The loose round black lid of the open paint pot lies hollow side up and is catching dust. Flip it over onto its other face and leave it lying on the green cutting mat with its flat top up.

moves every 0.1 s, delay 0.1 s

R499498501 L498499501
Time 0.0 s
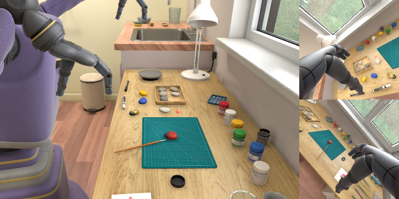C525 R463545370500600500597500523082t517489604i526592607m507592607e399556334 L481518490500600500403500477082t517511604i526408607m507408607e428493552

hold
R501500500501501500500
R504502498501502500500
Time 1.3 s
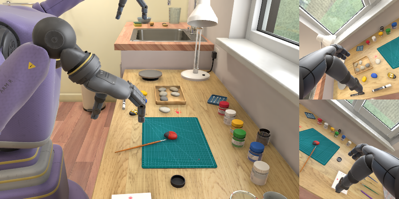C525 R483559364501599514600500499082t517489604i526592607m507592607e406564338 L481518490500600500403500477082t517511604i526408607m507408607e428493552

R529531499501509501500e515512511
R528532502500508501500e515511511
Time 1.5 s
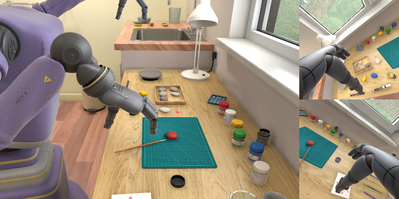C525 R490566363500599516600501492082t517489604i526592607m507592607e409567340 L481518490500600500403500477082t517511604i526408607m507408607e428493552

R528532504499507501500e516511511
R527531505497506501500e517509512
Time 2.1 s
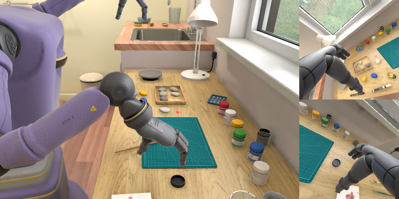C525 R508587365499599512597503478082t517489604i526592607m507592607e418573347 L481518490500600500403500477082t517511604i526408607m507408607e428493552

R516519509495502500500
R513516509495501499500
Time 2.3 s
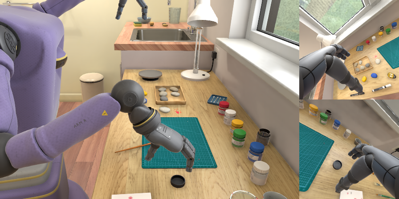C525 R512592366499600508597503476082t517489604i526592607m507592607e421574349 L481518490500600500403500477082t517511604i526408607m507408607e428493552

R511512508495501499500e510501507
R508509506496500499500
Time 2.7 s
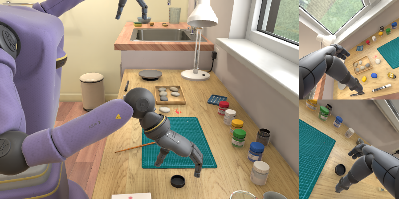C525 R518598369500600501597501474082t517489604i526592607m507592607e425575352 L481518490500600500403500477082t517511604i526408607m507408607e428493552

R501500502
hold
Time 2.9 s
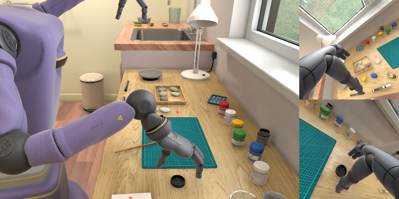C525 R519600370500600501597500474082t517489604i526592607m507592607e426576353 L481518490500600500403500477082t517511604i526408607m507408607e428493552

hold
hold
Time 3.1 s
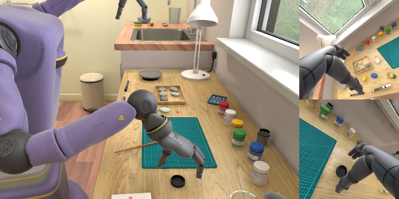C525 R519600370500600501597501474082t517489604i526592607m507592607e426576353 L481518490500600500403500477082t517511604i526408607m507408607e428493552

hold
R498498500
R497497500
hold
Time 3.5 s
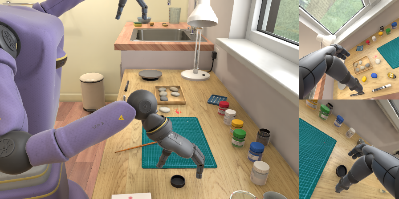C525 R519600370500600500597501474082t517489604i526592607m507592607e426576353 L481518490500600500403500477082t517511604i526408607m507408607e428493552

R498497501
hold
hold
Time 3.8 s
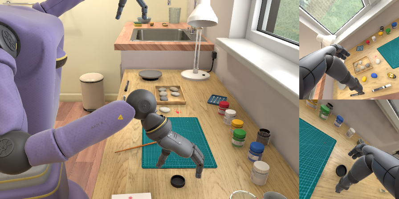C525 R518599370500600500597501474082t517489604i526592607m507592607e426576353 L481518490500600500403500477082t517511604i526408607m507408607e428493552

Rt500505501i500494500m500494500
R499500500499500499500t500511501i500488500m500488500
R499503500t500511501i500488500m500488500
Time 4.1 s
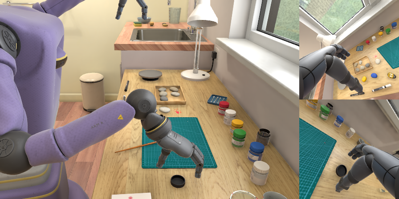C525 R518599370500600500597500474081t517492605i526589607m507589607e426576353 L481518490500600500403500477082t517511604i526408607m507408607e428493552

R499504500t500512500i500488500m500488500
R499504500t500505501i500497500m500499500
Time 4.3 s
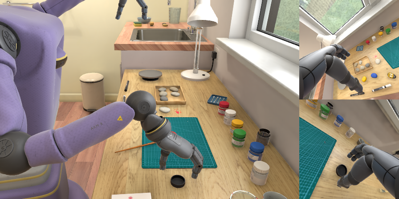C525 R518601370500600500597500474065t517500606i526580607m507580607e426576353 L481518490500600500403500477082t517511604i526408607m507408607e428493552

R499504500t501518500i500489499m500494500
R499504500t500506500i500496500m500498500
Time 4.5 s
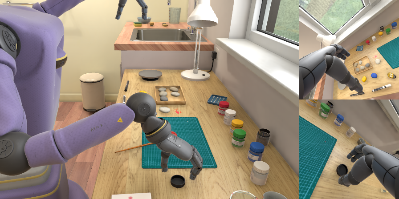C525 R518602369500600500597500474057t517504606i526577607m507577607e425576353 L481518490500600500403500477082t517511604i526408607m507408607e428493552

R499504501t501517498i500487498m500493499
R499504501t499494499i500501500m500501500
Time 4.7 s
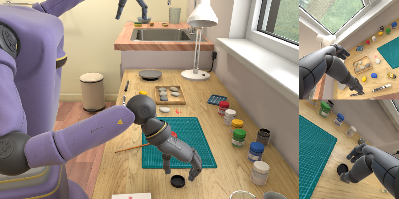C525 R519603369500600500597500474045t517512606i526573607m507573607e425577353 L481518490500600500403500477082t517511604i526408607m507408607e428493552

R498504500i500502500m500502500
R498504500
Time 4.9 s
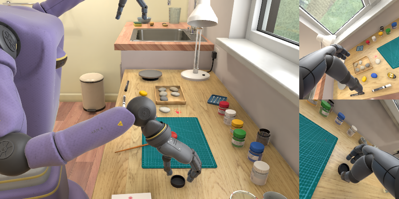C525 R519604369500600500597500474042t517514605i526572606m507572606e425577354 L481518490500600500403500477082t517511604i526408607m507408607e428493552

R499503501t500496500i500501500m500501500
R499503501
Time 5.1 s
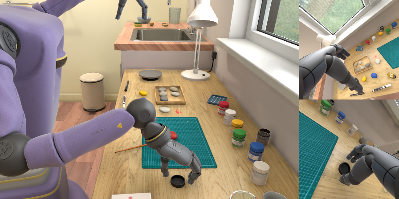C525 R518606369500600500597500474051t516507605i526574606m507574606e424578354 L481518490500600500403500477082t517511604i526408607m507408607e428493552

R499503500
R499504500
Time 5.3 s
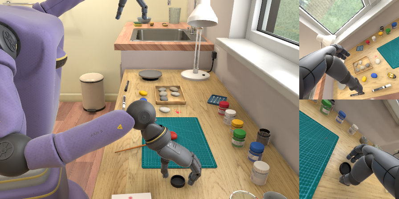C525 R518607369500600500597500474051t517507605i526574606m507574606e424578354 L481518490500600500403500477082t517511604i526408607m507408607e428493552

R499504501
R499504501
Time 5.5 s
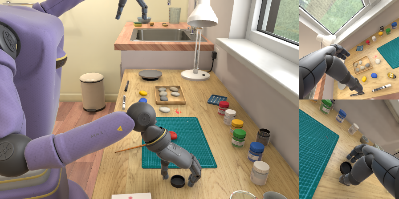C525 R519608369500600500597500474051t517507605i526574606m507574606e424578354 L481518490500600500403500477082t517511604i526408607m507408607e428493552

R499504500
R498505500
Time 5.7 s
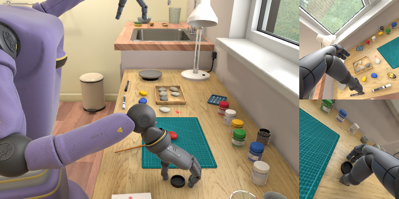C525 R519608369501600500597499474051t517507605i526573606m507573606e424579354 L481518490500600500403500477082t517511604i526408607m507408607e428493552

R498498501
hold
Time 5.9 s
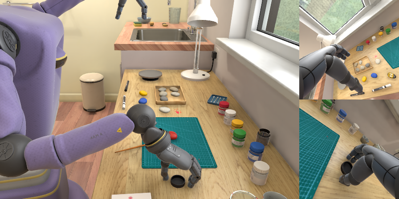C525 R519608369500600500597500474051t517507605i526574606m507574606e424579355 L481518490500600500403500477082t517511604i526408607m507408607e428493552

hold
hold
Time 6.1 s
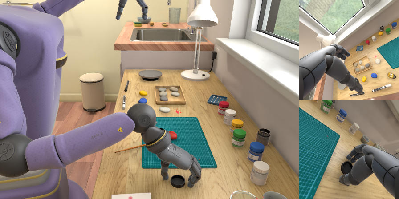C525 R519608370500600500597500474051t517507605i526573606m507573606e424579355 L482519490500600500403500477082t517511604i526408607m507408607e428493552

R499498500
hold
Rt500506500i500495500m500495500
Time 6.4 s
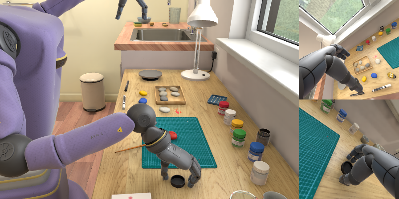C525 R519608370500600500597500474051t517507605i526574606m507574606e424579355 L481518490500600500403500477082t517511604i526408607m507408607e428493552

R499498500
Ri500495500m500495500
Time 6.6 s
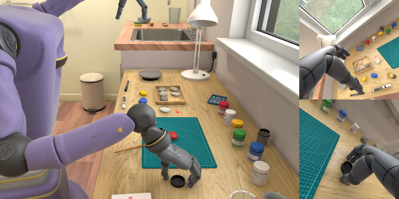C525 R519608369500600500597500474046t517509605i526571606m507571606e424579354 L481518490500600500403500477082t517511604i526408607m507408607e428493552

R500499500t500504500i500495500m500495500
Rt500504500i500495500m500495500
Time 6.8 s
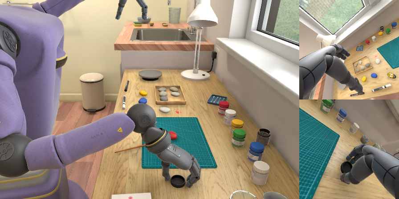C525 R519608369500600500597499474040t517513605i526568606m507568606e424579355 L481518490500600500403500477082t517511604i526408607m507408607e428493552

R500499500i500495500m500495500
Rt500504500i500495500m500495500
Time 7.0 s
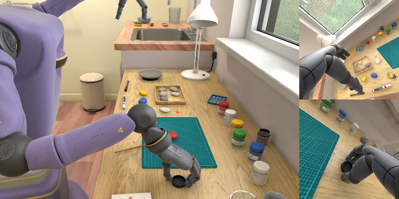C525 R519608369501600500597499474036t517514605i526566606m507566606e424579355 L481518490500600500403500477082t517511604i526408607m507408607e428493552

Ri500495500m500495500
Rt500499500i500495500m500501500
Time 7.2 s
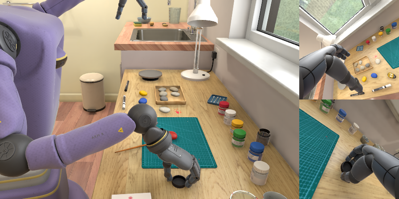C525 R519608369501600500597499474033t517515606i526563607m507563607e424579355 L481518490500600500403500477082t517511604i526408607m507408607e428493552

Ri500495500
Ri500495500
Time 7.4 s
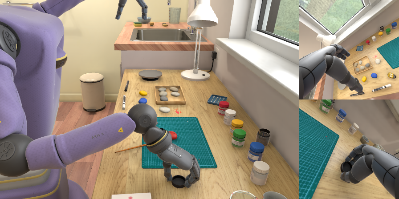C525 R519608369501600500597499474034t517514606i526563607m507563607e424579355 L481518490500600500403500477082t517511604i526408607m507408607e428493552

hold
hold
R499490500503500502500t500502500i500499500m500499500 L499501500499501499500t500490501i500511500m500511500
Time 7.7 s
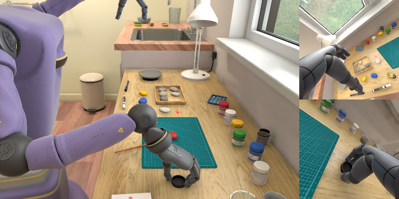C525 R519608369501600500597499474034t517513606i526563607m507563607e424579355 L481518490500600500403500477082t517511604i526408607m507408607e428493552

R499481501507501505500t500506499i500496499m500498499 L500503498497502498500t500495502i500504501m500502501
R498474507511502507500t501510499i500494498m500497499 L501505497495503496500t500482504i500514501m500508501
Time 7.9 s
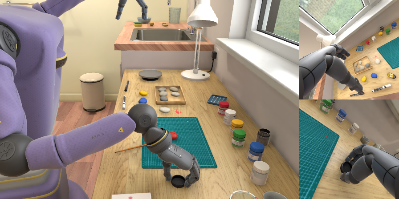C525 R519607369499600501597501474034t517513606i526563607m507563607e425578355 L481519490501600499403501477082t517509605i526411607m507411607e428493552

R496476516514502509500t500508499 L502507496494505495500t500495500i500504500m500504500
R495479522515502510500i500495499 L502508496493505495500t500498499i500502499m500502499
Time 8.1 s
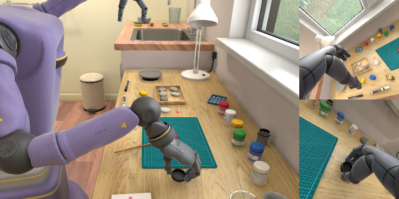C525 R519602370494599509596508473032t517515605i526562606m507562606e428576355 L482520489503600496402502479072t517503606i526415608m507415608e428495554

R494482525516502510500 L502508496493505495500i500502499m500502499
R494484526516502510500 L502508496493505495500t500499500i500503500m500501500
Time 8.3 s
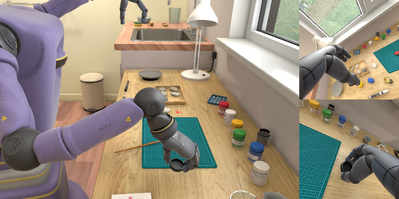C525 R518597377486596524594521474031t517515605i526562606m507562606e432576358 L483522487507599489401506484065t517499606i526418607m507418607e429499558

R494485526516502510500t500508499m500497500 L502508496493505495500t500482500i500515499m500508500
R493485526515503510500i500494499 L502508496493505494500t500494500i500504500m500502500
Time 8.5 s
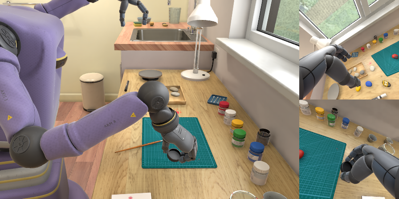C525 R517595381481593533593528475032t517515605i526562606m507562606e434576359 L484524486510598486401508487064t517499606i526419607m507419607e429500559

R493486527515503510500m500497499 L502508495493505494500t500504499i500498499m500498499
R493486527516502510500 L502508495493504495500t500510499i500495500m500495500
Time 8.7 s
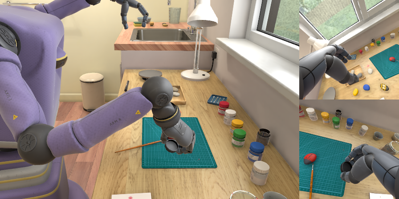C525 R515591388474585546589540477031t517515605i526562607m507562607e438576363 L485526485514597479401512491050t517490606i526424607m507424607e430504562

R493486526516502510500 L502508496493504495500
R493486526515502509500t500509499m500497499e508498507 L502508495493505495500
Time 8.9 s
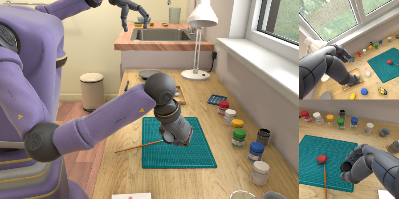C525 R514589393470579554586547480031t517515605i526562607m507562607e439576364 L486528484516595475401515492059t517496606i526421606m507421606e430506563

R493486527515502509500e505494500 L502509495493505495500
R493486526516503510500i500494498e505495500 L502508495494505495500
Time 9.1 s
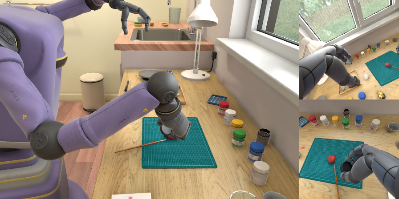C525 R513586399465570563582555485031t517515605i526562607m507562607e440576366 L486530482519593469402518495063t517499605i526420607m507420607e430509565

R493486526516503510500e504497502 L502509496494505495500
R493487527516502510500t500510499e504499504 L502509496493505495500
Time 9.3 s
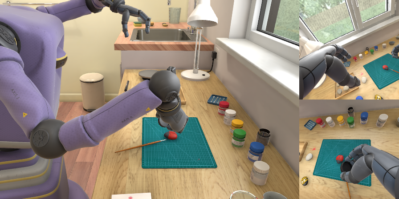C525 R511583405462559571578562490031t517515606i526562607m507562607e441575366 L487532481521591464402522498063t517499605i526420607m507420607e430512567

R493486528515502510500 L502508496493505495500
R492487528515503510500i500493498 L503508495493505495500
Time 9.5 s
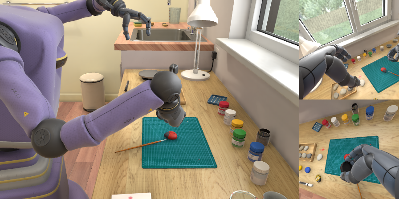C525 R510580410459547578573568497031t517515606i526562606m507562606e441575366 L488534480523588459403525500063t517499605i526420607m507420607e430516568

R492487527516502510500m500496499 L503509496493505495500
R492487527516502510500 L502509496493505495500
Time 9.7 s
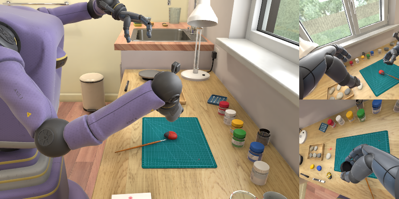C525 R509577417458535584568574504031t517515606i526562606m507562606e442577369 L489536478524585454404529502063t517499605i526420607m507420607e430520569

R492487528516502510500 L502508495493504494500e499517505
R492487528516503510500 L502508495493504494500
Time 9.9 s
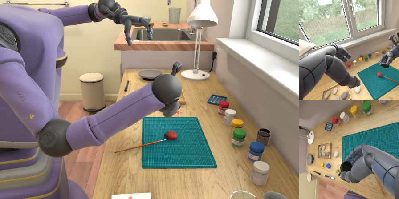C525 R507575422457521588562577512031t517515606i526562606m507562606e442579372 L490538477525582449405532504063t517499605i526420607m507420607e430524571

R492487527516503510500 L503509495493505495500
R492487527515502509500 L503509496493505495500
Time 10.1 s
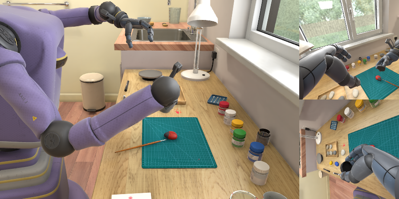C525 R506572429458507590557580520031t517515606i526562606m507562606e442582376 L491540476528578444407537506063t517499605i526420607m507420607e430528572

R492487528515502509500 L503508496493505495500
R492487528516502510500 L502508495493505495500
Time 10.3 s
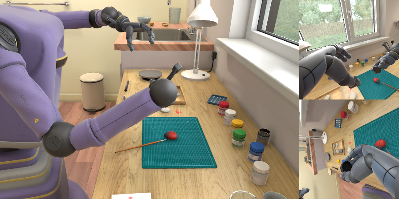C525 R505569434459494591551581529031t517515606i526562606m507562606e441585380 L492542475528574439409540507063t517499605i526420607m507420607e430532572

R492487529516502510500 L503509495493505495500
R491487529515503510500 L503509495494504495500
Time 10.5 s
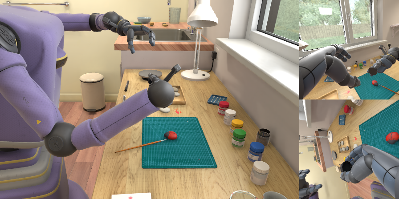C525 R503565442462476589545580540031t517515606i526562606m507562606e439590387 L493545473528569433411545509063t517499605i526420607m507420607e429539572

R491487528515503510500 L502508495494504495500
R492488524514502509500 L502507495494504495500
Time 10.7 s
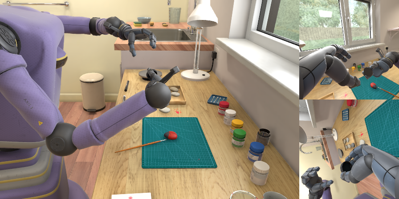C525 R502563447465467588541579546031t517515606i526562606m507562606e438592389 L494546472528566430412547509063t517499605i526420607m507420607e429542572

R494490521512502507500 L502506496494504496500
R495492517509501505500 L501504497496503497500
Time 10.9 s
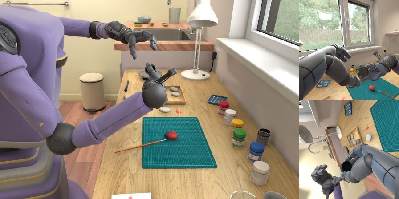C525 R501561452469455584536576554031t517515606i526562606m507562606e436595394 L494548471528561426415551510063t517499605i526420607m507420607e429546571

R495493513507501504500 L501503498497502497500
R496494509505501503500t499510498 L500502498498501498500
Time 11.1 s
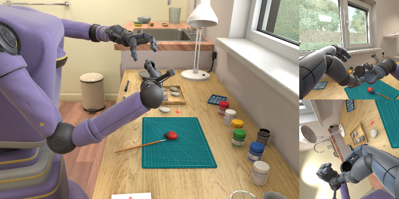C525 R500559456472448581534573559031t517515606i526562606m507562606e434596397 L495549470528558424416553510063t517499605i526420607m507420607e428549571

R497496506503501502500e499501502 L500501498498501499500
R498498503502500501500e501499498
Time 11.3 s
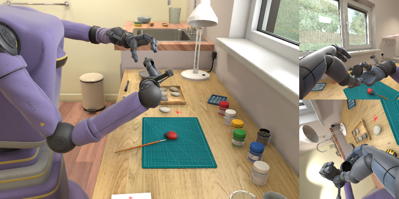C525 R499558458474444579533572562031t517515606i526562606m507562606e433597399 L495550470528557422417555510063t517499605i526420607m507420607e428551570

R499499501e501499499 L499499500
hold
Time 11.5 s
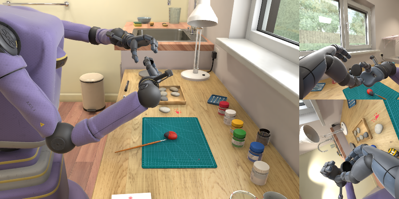C525 R499557458475442578532571563031t517515605i526562606m507562606e433597399 L495550470528556422417555510063t517499605i526420607m507420607e428552570

hold
hold
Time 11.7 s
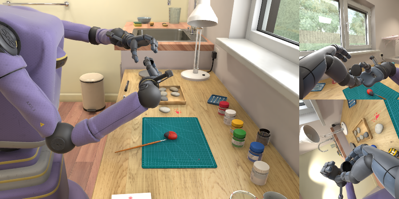C525 R499557459475442578532571563031t517515605i526562606m507562606e433597399 L495550470528556422417555510063t517499605i526420607m507420607e428552570

hold
hold
L498497500
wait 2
